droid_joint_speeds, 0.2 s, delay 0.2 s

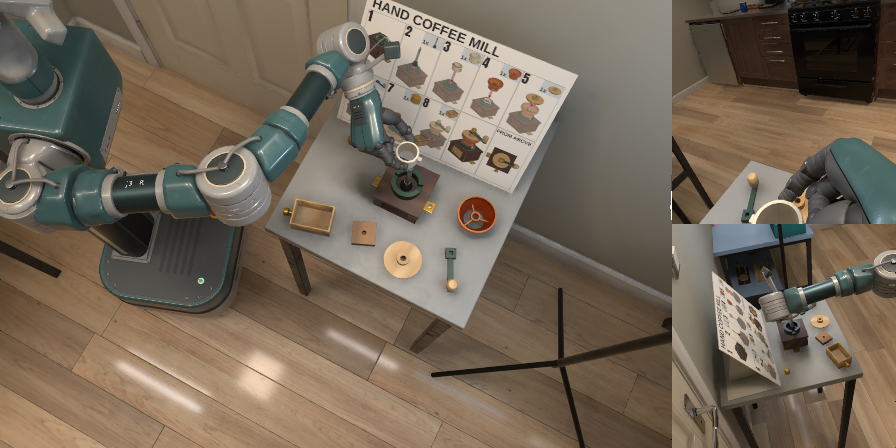R joints 101 -4 -103 68 -123 113 -2, 656 46 221, 71 -10 -70, -14 -99 1, 24, tips 15 20 124, 15 72 125, 6 45 62, -10 43 56, -22 42 51. Torso joints 628. Base. Camera 612 -424 1283, -6 28 -96, 99 15 -2

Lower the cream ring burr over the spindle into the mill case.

[-0.31, -0.05, -0.14, -0.11, -0.12, -0.18, 0.20, 0.92, 0.000, 0.000, 0.000, 0.000, 0.000, 0.000, 0.000, 0.000, 0.000, 0.000, 0.000, 0.000, 0.000, 0.000, 0.000, 0.000, 0.000, 0.000, 0.00]
